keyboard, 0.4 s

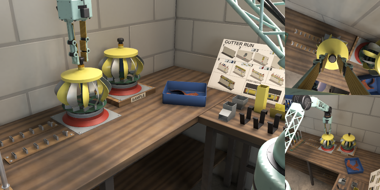R -274 304 1172, 0 100 0, 50 0 87, 43. Base. Camera 1371, 0 38 92, 100 1 0

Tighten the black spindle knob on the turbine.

> d1 s1 q35
